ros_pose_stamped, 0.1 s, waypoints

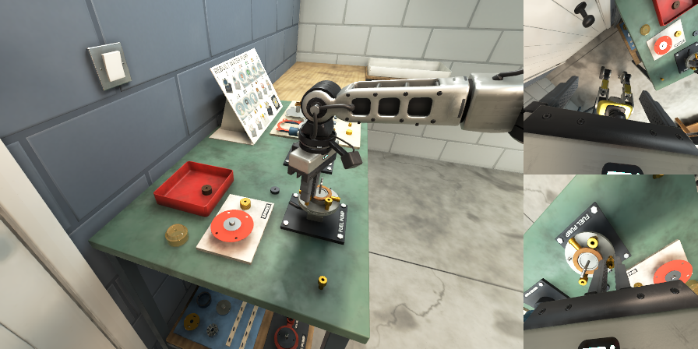R 454 -309 102, 0 0 -100, -39 92 0, 14. L 380 136 457, 0 0 -100, 0 -100 0, 110. Base. Head -25 36. Camera 119 -37 458, 73 -34 -59, -42 -91 0
right_pose: {position: {x: 0.4542, y: -0.3086, z: 0.1020}, orientation: {x: -0.200, y: 0.980, z: 0.001, w: 0.001}}
right_gripper: {position: 0.0139}
left_pose: {position: {x: 0.3804, y: 0.1357, z: 0.4574}, orientation: {x: 1.000, y: 0.000, z: 0.001, w: 0.001}}
left_gripper: {position: 0.1100}
base: {forward: 0.0000, left: 0.0000, turn_left: 0.000}
head: {pan: -0.437, tilt: 0.628}

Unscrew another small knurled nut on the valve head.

right_pose: {position: {x: 0.4548, y: -0.3090, z: 0.1018}, orientation: {x: -0.146, y: 0.989, z: 0.001, w: 0.001}}
right_gripper: {position: 0.0001}
left_pose: {position: {x: 0.3803, y: 0.1357, z: 0.4574}, orientation: {x: 1.000, y: 0.000, z: 0.001, w: 0.000}}
base: {forward: -0.0006, left: 0.0001, turn_left: 0.000}
head: {pan: -0.430, tilt: 0.622}
